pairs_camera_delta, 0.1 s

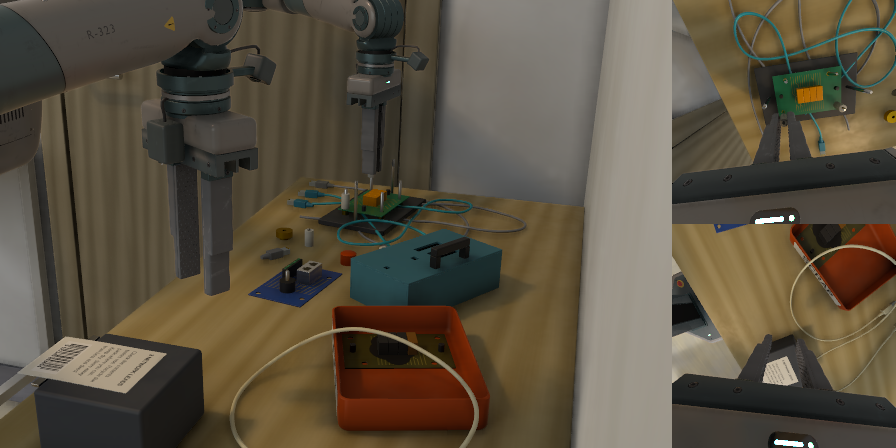R -134 49 814, -2 94 34, 67 27 -69, 42. L 64 -104 1455, -2 94 34, -45 29 -85, 13. Base. Camera 466, 2 -94 -34

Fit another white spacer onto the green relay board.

R: position x=+0 y=+0 z=+0 | L: position x=+0 y=+3 z=+1 grip=-4 | base forward=+0 left=+0 turn_left=+0.0
